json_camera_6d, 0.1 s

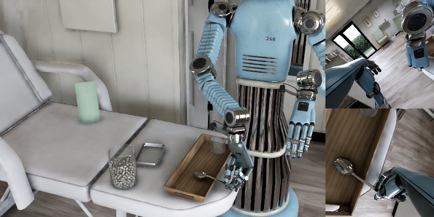R 238 271 1544, -53 75 -40, 51 66 55, 13, tips 16 74 127, 26 104 128, 7 104 127, -9 63 71, -20 60 62. L 462 124 1505, 4 89 46, 38 -44 81, 108, tips 16 -23 126, 25 -155 127, 7 -155 127, -11 -156 122, -28 -156 103. Camera 1002, -4 -89 -46
{"right": {"position": [0.238, 0.271, 1.544], "rotation": [-0.676, -0.085, 0.732, 0.513, 0.659, 0.550], "gripper": 0.013, "thumb": [0.016, 0.074, 0.127], "index": [0.026, 0.104, 0.128], "middle": [0.007, 0.104, 0.127], "ring": [-0.009, 0.063, 0.071], "little": [-0.020, 0.060, 0.062]}, "left": {"position": [0.462, 0.124, 1.505], "rotation": [-0.922, -0.142, 0.360, 0.385, -0.437, 0.813], "gripper": 0.108, "thumb": [0.016, -0.023, 0.126], "index": [0.025, -0.155, 0.127], "middle": [0.007, -0.155, 0.127], "ring": [-0.011, -0.156, 0.122], "little": [-0.028, -0.156, 0.103]}}

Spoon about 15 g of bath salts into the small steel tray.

{"right": {"position": [0.238, 0.272, 1.544], "rotation": [-0.676, -0.085, 0.732, 0.513, 0.659, 0.550], "gripper": 0.005, "thumb": [0.016, 0.077, 0.127], "index": [0.026, 0.099, 0.128], "middle": [0.007, 0.099, 0.127], "ring": [-0.009, 0.063, 0.071], "little": [-0.020, 0.060, 0.062]}, "left": {"position": [0.462, 0.124, 1.505], "rotation": [-0.922, -0.142, 0.360, 0.385, -0.437, 0.813], "gripper": 0.108, "thumb": [0.016, -0.023, 0.126], "index": [0.025, -0.155, 0.127], "middle": [0.007, -0.155, 0.127], "ring": [-0.011, -0.156, 0.122], "little": [-0.028, -0.156, 0.103]}}
